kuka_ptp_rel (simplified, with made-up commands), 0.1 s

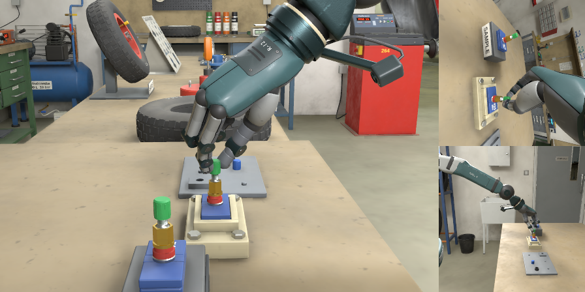R joints 13 12 106 17 -40, 621 -144 86, 14 -43 -89, 95 30 1, 1, tips 15 35 124, 16 57 125, 6 44 73. Torso joints 486. Camera 787 335 240, -32 -91 -26, -94 34 -1

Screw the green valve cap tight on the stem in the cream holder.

PTP_REL {A1 0.82, A2 1.00, A3 -2.33, A4 3.84, A5 11.13}
GRIP(0.4)
SET_thumb({thumb_x 0.0, thumb_y 1.3, thumb_z 0.4})
SET_index({index_x -0.5, index_y -2.0, index_z 0.2})
SET_middle({middle_x 0.0, middle_y 0.1, middle_z -1.6})
